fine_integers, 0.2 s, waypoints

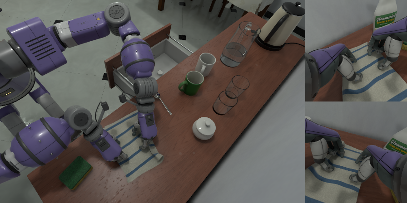R 543 197 855, 7 33 -94, 98 -19 1, 29, tips 15 17 124, 15 77 125, 7 44 74, -10 40 66. L 559 267 855, -9 -33 -94, -97 26 0, 29, tips 15 -17 124, 15 -77 125, 6 -44 74, -10 -41 65. Camera 728 101 1545, -32 41 -85, 70 71 8
54318,19728,85532,-22353,-18511,-3925,2852,1529,1679,12420,1549,7704,12530,652,4359,7399,-986,4034,6596,55858,26671,85506,17379,-22637,3042,2872,1511,-1652,12379,1495,-7659,12525,639,-4389,7412,-1037,-4065,6550

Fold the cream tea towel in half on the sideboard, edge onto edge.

54309,19721,85579,-22365,-18508,-3832,2860,1505,1647,12429,1524,7676,12538,654,4360,7409,-984,4033,6605,55859,26668,85707,17385,-22638,3035,2855,1475,-1625,12398,1490,-7644,12525,639,-4392,7425,-1037,-4064,6521
